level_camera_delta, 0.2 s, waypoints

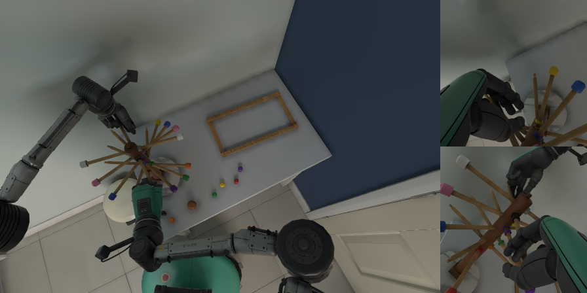R -218 753 127, -8 94 33, -22 -34 91, 7, tips 15 36 124, 24 58 125, 6 57 124, -10 40 66, -21 39 59. L -284 735 325, 32 87 -38, 54 -50 -68, 8, tips 15 -36 125, 24 -58 126, 6 -59 125, -10 -40 66, -21 -39 60. Base. Camera 1079, -1 94 34, 100 1 0

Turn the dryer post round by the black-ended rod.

R518501509500485500501t500500500i500500500m500502500r500500500l500500500 L490500496499485500501t500500500i500500500m500500500r499500500l500500500 B500500500
